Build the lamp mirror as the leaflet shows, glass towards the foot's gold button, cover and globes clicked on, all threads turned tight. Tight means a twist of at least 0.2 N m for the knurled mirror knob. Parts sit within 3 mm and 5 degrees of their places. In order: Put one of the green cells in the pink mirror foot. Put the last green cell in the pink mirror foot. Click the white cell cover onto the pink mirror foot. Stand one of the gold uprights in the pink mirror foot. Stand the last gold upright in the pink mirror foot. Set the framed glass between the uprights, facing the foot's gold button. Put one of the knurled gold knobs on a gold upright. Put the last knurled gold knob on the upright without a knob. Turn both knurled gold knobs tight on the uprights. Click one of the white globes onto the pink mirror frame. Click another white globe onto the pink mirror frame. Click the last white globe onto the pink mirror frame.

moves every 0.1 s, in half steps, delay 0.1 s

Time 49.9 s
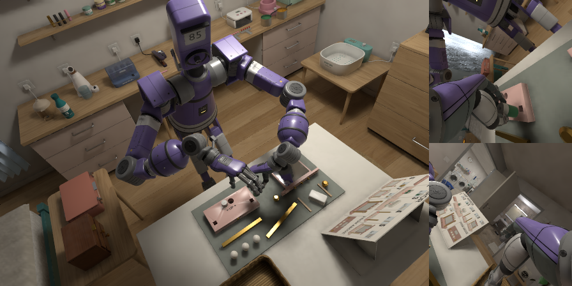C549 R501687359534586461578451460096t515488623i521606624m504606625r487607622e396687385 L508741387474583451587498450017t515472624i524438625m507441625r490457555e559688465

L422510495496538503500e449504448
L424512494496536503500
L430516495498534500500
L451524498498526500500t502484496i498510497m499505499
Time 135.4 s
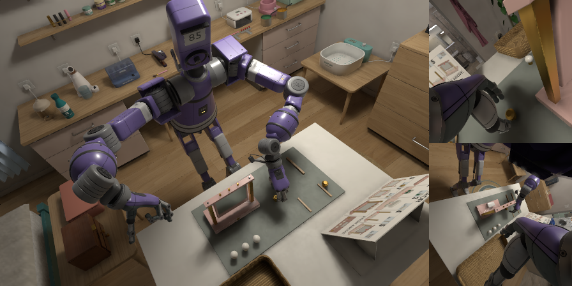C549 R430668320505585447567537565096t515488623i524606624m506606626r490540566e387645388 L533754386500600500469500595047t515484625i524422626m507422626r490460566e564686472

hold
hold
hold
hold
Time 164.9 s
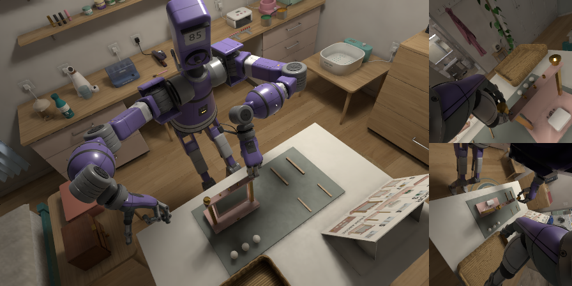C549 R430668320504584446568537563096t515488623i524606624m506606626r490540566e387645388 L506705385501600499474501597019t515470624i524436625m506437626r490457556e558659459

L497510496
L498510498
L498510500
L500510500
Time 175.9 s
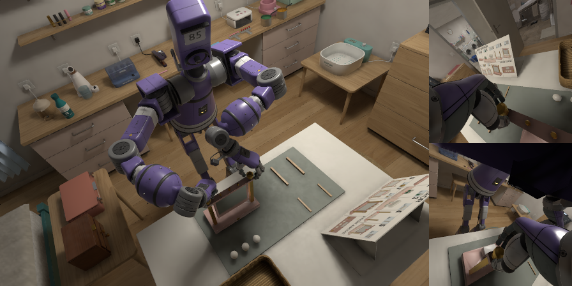C549 R464710362501600501526499597031t515524625i523569626m506570626r490541566e404659380 L506710384501600500401501515031t515476625i523431625m506430626r490460566e533650441

R500498500500482500500 L500500500500482500500
hold
R500500500498498500500 L500500500
hold
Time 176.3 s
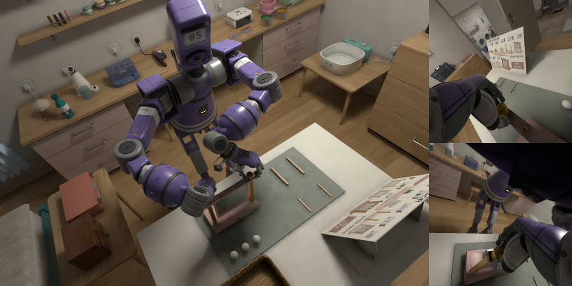C549 R464709362501600501510499599031t515524625i523569626m506570626r490541566e408658380 L506710384500600500400500499031t515476625i523431625m506430626r490460566e530652439

hold
R500502498t500506500i500494500m500494500 Lt500494500i500503501m500506500
R500502498500502502500
R500502500500504502500t500506500m500494500 L498500500498502500500t500495500i500504500m500506499
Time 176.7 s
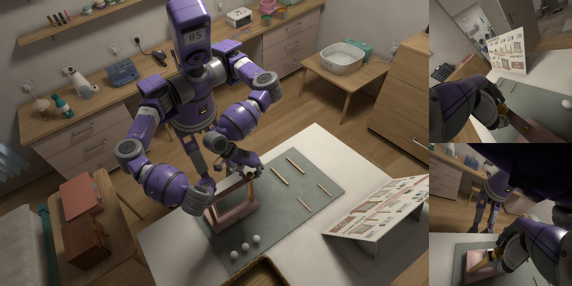C549 R464709361500600500510500600028t515525625i523568626m506569626r490541566e408658380 L506710384501600500400501500029t515475625i523431625m506432626r490460566e530652439

R500500500500508500500t501509498i500495499m500496498 L500500500498506500500t500495498i500503499m500503498
R500500500500516500500t502521493i499490496m500491495r500500497 L500500500500514500500t501482494i499508497m500509495r500500498
R500500500500526500500t503525490i498487495m500490494 L500500500500524500500t503471489i498513496m500514494r500500497
R498500500500542500500t502516495i498491497m500493497r500500497e463496508 L500498500500542500500t502476492i499510497m500512495r500500497e525474516
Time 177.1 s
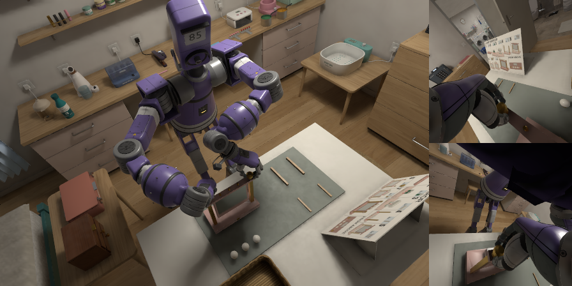C549 R464710361500600500516500599019t514529624i524564626m506564625r490541565e407659380 L506710384500600500400500505020t516471624i523436625m506436625r490460565e531652440

R498500502498558500500t502514496i498492498m500494498r500500497 L500498500500560500500t501479493m500511496r500500497
R498498502498576500500t503519494i498490497m500492497 L500500502500576500500r500500497
R500500500500590498500t504521493i498489497m499491497r500500497 L500500502500590500500r500500497
R500500498500600498500t504523492i498488496m499490496r500501497e414498532 L500498500500600500500t501476491i498511497m499513495r500500497
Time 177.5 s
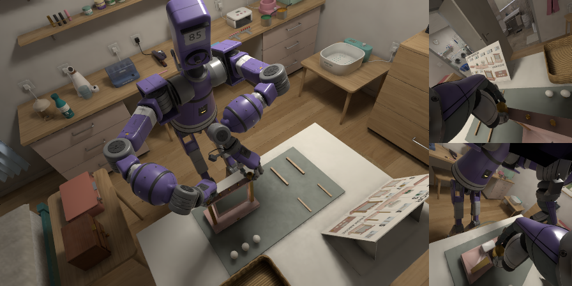C549 R464710361499600500554501584019t514529624i524564625m506563625r490541561e396658382 L505710384500600499410501544019t516470624i524436625m506436625r490460561e539648445

R500500500500604500500t504525491i498487496m499489496 L500498500500604500500t501474490i498512496m499514494r500499497
R500500500500606500500t504524491m500490496r500501497 L500500500500604500500t501471488i498514495m499515493
R500500502500602498500t504523492m500491496 L500500500500602502500t501472488i498513495r500499498e560516557
R500498500498598498500i498488496r500501498 L502498500500598502500t501473489m500514494r500499499
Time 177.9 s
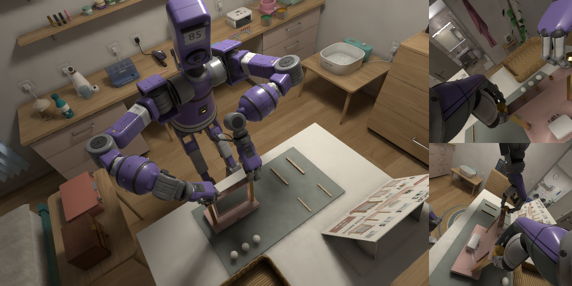C549 R464710361499600500597501525018t514530624i524564625m505563625r490542558e379658390 L505710384501600500464501593018t516469624i524436625m506436625r490459557e554649456

R500498500498588500500e465492522 L502498500500588500500i498512496
R500500500500586500500t504521493i498489496m500492497 L502498498500584500500r499499499
R500500502500586498500t504520493m500493497 L502498498500584502500t501475490m499513494
R500500502500586498500 L502498500500584502500t500477491i498511497m499512495
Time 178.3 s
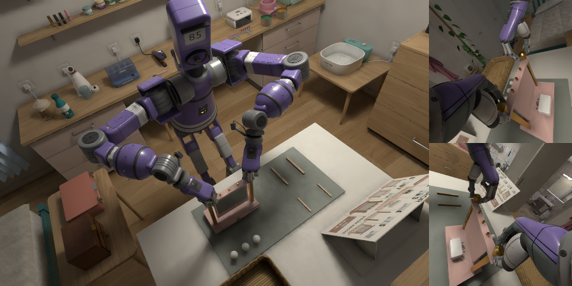C549 R464710361499600500591501459019t514530624i524564625m506563625r490543556e372658395 L505710385501600500531500595018t516469624i524436625m506436625r490458556e561652464

R500498500500586500500t504521493m500492497 L500498500500584502500m500512495e496538487
R502498498500588502500t504523492i498487496m500491496 L500498498500586500500t500478492
R502500498500588502500 L500498498500590500500
R500500500500598500500 L500500500500598500500t499479492i499510496m500511495
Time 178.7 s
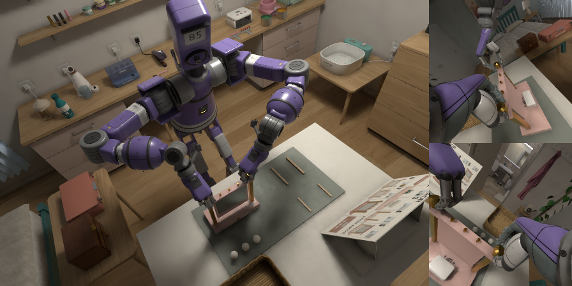C549 R464710361500600500550500413019t515530624i524564625m506563625r490543556e376656392 L506710384500600500580500560019t516470624i523436625m506436625r489457556e561661462

R500498500500602500500 L500500500500602500500i499510497m500511496e434518432
R500498500500598502500e594470466 L500498500500598498500t499480493i499509497
R500498500500586502500 L498498500500586498500t500476491i499511497m499513495
R500498502501572504500 L498498500500570498500t500475490i498512496m499513494
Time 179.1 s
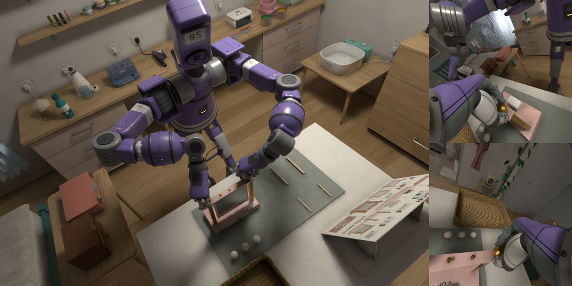C549 R464710361501600500482500402019t515530624i524564625m506563625r490543556e393651384 L506710384499600500600501494019t516470624i524436625m506436625r489457556e549666449

R500498502500552502500t503521493i498488496m500493497 L500498502500552498500i498511496
R500498502500534502500e532490495 L500498502500534498500t500476491
R498498502500520502500t502516495i499491497m500495498 L500498502500522498500t500478492i499510497m500512495
L500498500t500483494i499507498m500509496
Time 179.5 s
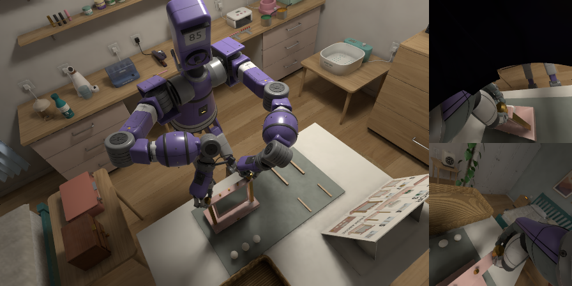C549 R464710361500600500445500417019t515530624i523564625m506563625r490543556e404650382 L505710384499600500589501455019t515470624i523436625m506436625r489457556e537666441

R500498500500504500500
R500498500t503517495i498490497m500494498
R500498500500500500500t503518494i498489497m500493498 Lt500481494i499508498m500510496
Lt500480493i499509497m500511496
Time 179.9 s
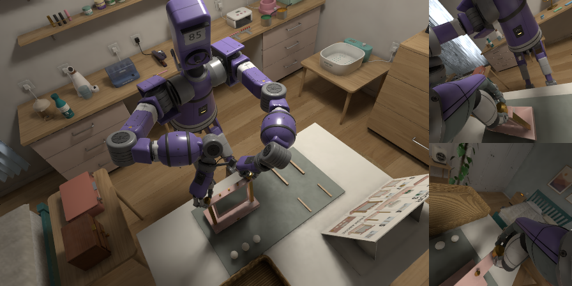C549 R464710361500600500441500419019t515530624i524564625m506564625r490543556e405649381 L505710384499600500587500451019t515470624i523436625m506436625r489457556e535665440

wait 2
Rt503517495
hold
Rt503516495i498490497m500494498
hold
Rt503513496i499492497m500496498 L500496500t500483495i499507498m500509497
R498496502t501506499i500497499m500498499 L500496502500500498500t500493498i499503499m500504499
Rt500499500i500501500m500501500 L500496502t500501500i500499500m500499500
R498496502502496500500m500501500 L500496502502498500500t500501500i500499500
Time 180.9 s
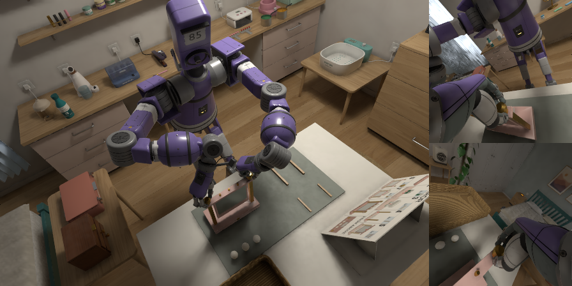C549 R464710361500600500441500419020t515529624i524565625m506564625r490543556e405649382 L505710384500600500587500451020t515471624i524436625m506435625r489457556e535665440

R500498502502494500500t500499500i500502500m500502500 L500498500502494500500t500501500i500498500m500498500
R500500502500486500500t500498500i500502500m500502500e488492502 L500500500500486500500t500502500i500498500m500498500
R500500500500478500500t500497500i500503500m500503500 L500500500500478500500t500502500i500497500m500497500
R500500500500462500500m500503500 L500500502500462500500t500503500i500499500e545498527
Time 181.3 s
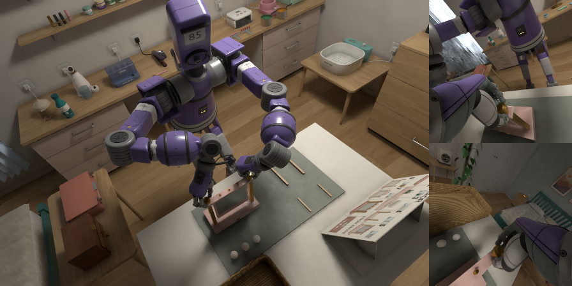C549 R464709362500600500446500416024t515527624i524567625m506566625r490543556e404648382 L505709384500600500590500456025t515473624i524434625m506433626r489457556e537665441

R500500500500446500500r500499502 L500498500500446500500i500499500r500502505
R500500500500426498500r500499505 L502500500500428500500r501501505
R500500500500414498500m500501500r500499505 L500502500498414500500i500499500r501500506e577496562
R498500500500402498500r500499506e408524535 L500500502498402500500r500501505
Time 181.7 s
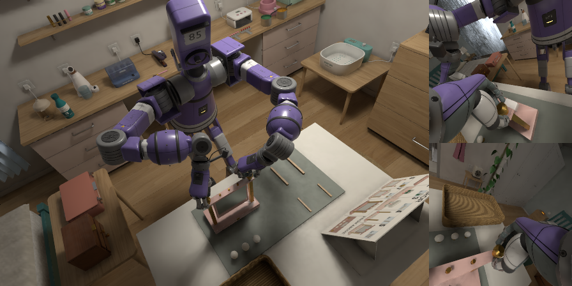C549 R464710362500600501481501402029t515525624i524569625m506569625r490542558e394650384 L506709384501600501600499492029t515475624i524432625m506431626r490459559e548665448

R498500502500396500500r500499505 L500498502498396500500r500501505
R498498500500402498500r500499504 L500496500498402500500r500501503
R498502498502410498500 L500502500498408502500e525440539
R500498498500418498500r500500501 L500498500498416502500
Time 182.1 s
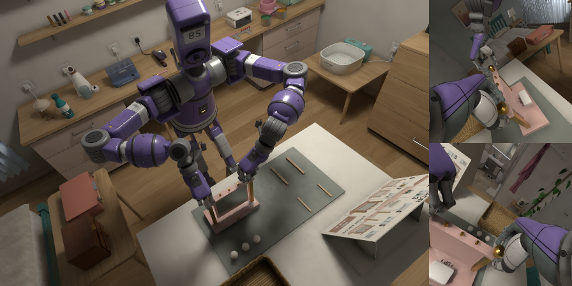C549 R464710362499600500552501414030t515525624i524569625m506570625r490540565e376655392 L506710385502600501579498561030t515476624i524431625m506431626r490460565e560659462

R500498498500418498500e478508514 L500500502500418502500
R500498498500418498500 L498498500500420500500e489466498
R500500498500418500500 L498500498500418500500e493516485
R500504500500414500500 L502502498500412500500
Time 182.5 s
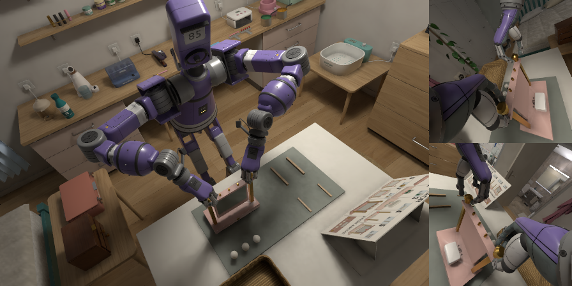C549 R464709362500600500591500458030t515525624i524569625m506570625r490540566e371658395 L505709385501600500532499595030t515476624i524431625m506431626r490460566e560647464

R502498500500410500500 L502496498498408500500
R500500500500402500500 L500498498498402500500
R500500500500396500500 L500500498500396500500
R502500500500392498500 L500500498500392498500
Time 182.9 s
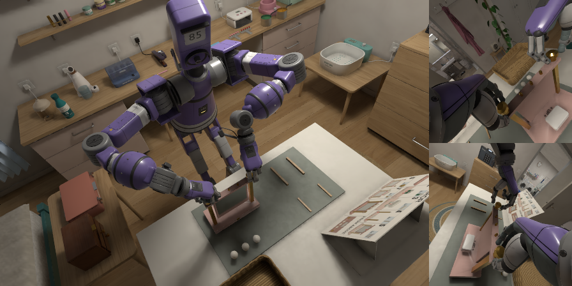C549 R463709362499600500597501523030t515525624i524569625m506570625r490540566e378659390 L506709385500600500466500594030t515476624i524431625m506431626r490460566e554648457

R502500500500392500500 L500502500502392498500e417488439
R500500502500400500500 L500500500502400498500
R500500502500410500500e585496474 L500498500500410498500
R500502500500430502500 L498500502500430500500
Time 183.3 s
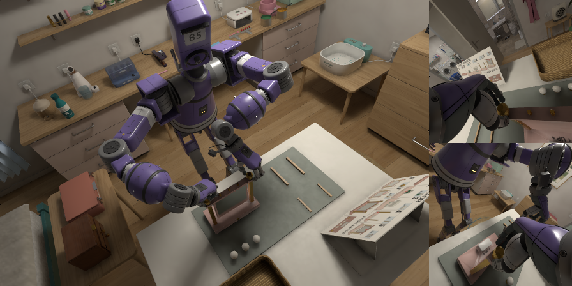C549 R464709362501600500554499584030t515525624i524569625m506570625r490540566e396660382 L506709384500600500410500544030t515476624i524431625m506431626r490460566e539647445

R500500500498446502500e553486489 L498500502500446500500
R500502500498462502500 L500502502502462500500
R500498500498478500500 L500500500500478500500
R500500500500490500500 L498500500500490500500
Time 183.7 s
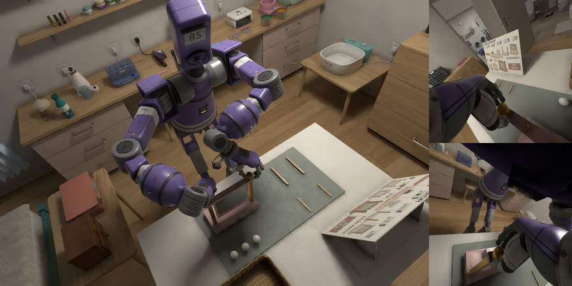C549 R464709362500600501515499599030t515524624i524569625m506570625r490540566e407658380 L506709385500600500400500504030t515476624i524431625m506431626r490460566e530650440

L500500500
hold
hold
hold
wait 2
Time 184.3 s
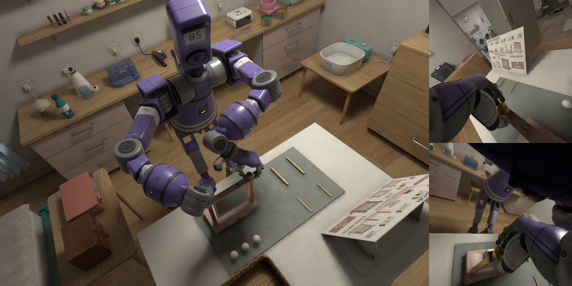C549 R464709362500600501511499599030t515524624i524569625m506570625r490540566e408658380 L506709385500600500400500499030t515476624i524431625m506431626r490460566e529651439

R500502500 L500502500
hold
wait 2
R500500500498500500500t500503500i500496500m500497500 Lt500498500i500502500m500504499
Rt500505500i500495500m500495500 Lt500496500i500503500m500506499
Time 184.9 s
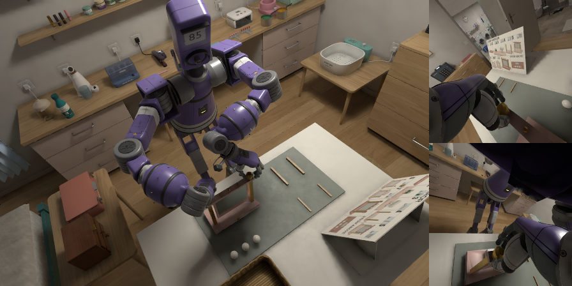C549 R464710362500600501511499599030t515524624i524569625m506570625r490540566e408658380 L506710385500600500400500499030t515476624i524431625m506431626r490460566e529651439

R500500500498502500500i500495500m500495500 L500500498500502500500i500503501m500505500
R500500500500506500500t500501500i499499500m501500500 L500500498500506500500t500499500i500503500m500503500
R500500500500514500500t501509497i499496498m500497498r500500499 L500500500500516500500i500499500m501500500
R500500500500526500500t502522493i498490497m500491496r500500497 L500500502500526500500t500490498i499503499m500504498r500500499
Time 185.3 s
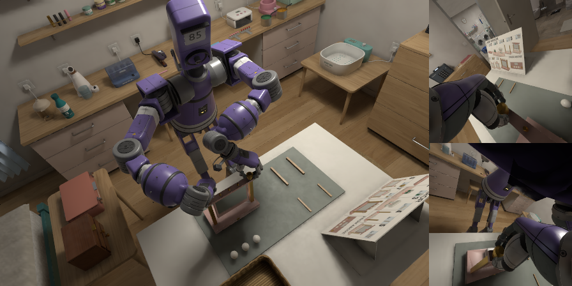C549 R464710361500600500514500599023t515527625i524565625m506566625r490540566e407658380 L505710384500600500400500502023t515473624i524435625m506436625r490460566e530651439

R500500500500542500500t503524492i498489497m499490496 L500500500500542500500t501484496i499506498m500507497r500500497
R500500500500558500500t503521493r500500497e453494510 L500500500500556500500t501486496
R500500500500576500500t503522492i499488496m499489496r500500497 L500500500500574502500t501484495i499508498m500508497r500500497
R500500500500590500500i499488496m500489496 L500500500500590502500t501481494i499509497m500510496r500500497
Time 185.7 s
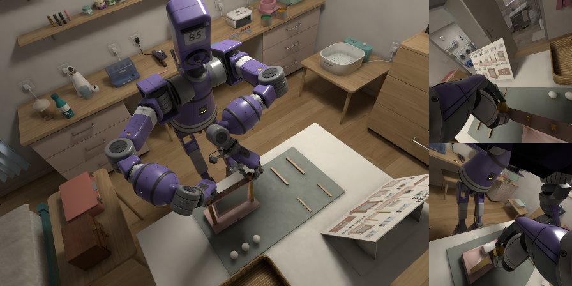C549 R464710361499600499547501588019t514530624i523564625m506565624r490540562e400658381 L505710384501600500407500536020t516471624i524435625m506436625r490460563e535649442

R500500500500600498500t504525490i498486495m500488495r500500497 L500500500500600500500t501478492i498511496m499511495e574492555
R498500500500604498500t504529489i497485495m500487495 L500500500500604500500t501475490i498512496m499513494r500500497
R498500500500606498500t504530487i497484494m500486494r500501497 L500498500500606502500t502472489i498513496m499514494
R500500500500604500500t504530488 L500498502500604502500t502471488i498515495r500499497e565514562
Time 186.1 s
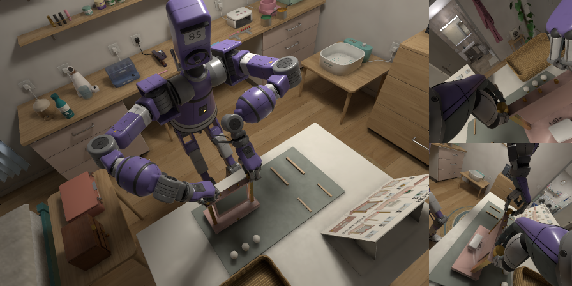C549 R464710361499600500594501535018t514530624i524563625m506564624r490541559e383658388 L505710384501600500455500589019t516470624i523435625m506437624r490460559e550648453

R500500500500598500500t505528489i497485495m499487495 L502498500500598502500
R500500502498588498500t505527490i497486496m499487495r500501499e467494524 L502498500500588500500e532508537
R500500500500586498500t505525491i497487496m500488496 L500498498500586502500t501472488r500499499
R500500500500584500500t504523492i498488496m500490496r500501499 L500498498500582502500e514524512
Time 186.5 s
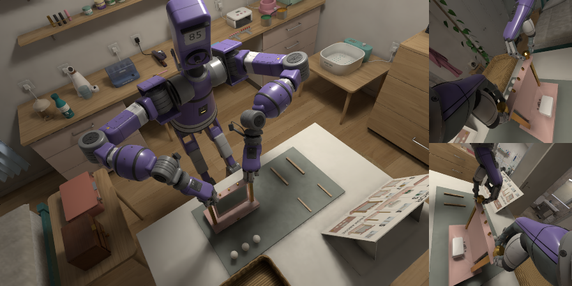C549 R464710362499600499594500467018t514530624i524563625m506564625r490542557e372658395 L505710385501600500523499597018t516469624i523435625m505437624r490459557e560651463

R500500500500586500500t503519494i498490497m500491497 L502498498500584502500
R500500500500586500500t503517494m500492497 L502498500500584500500e496536487
R500500498500586500500t503517495i499491497m500493497 L500498500500586500500
R500500498500590500500 L500498500500590500500
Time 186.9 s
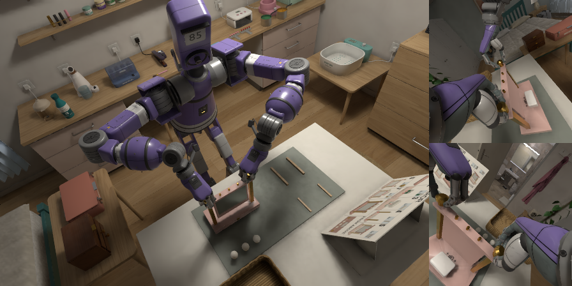C549 R464710362500600500557500418019t514530624i524564625m506564625r490543556e374657393 L506710384500600500575499567018t516469624i523435625m505437624r490458556e562658463

R500500500500598500500t504521493i498489496m500491496 L500500500500600500500t500473489i498514495r500499499e452536443
R502500500500602500500 L500500500500602500500
R502500500500598502500t504523492m500490496e595474464 L498498500500598500500
R500500500500586502500t504525491i498488496m500489496 L498498500500586500500
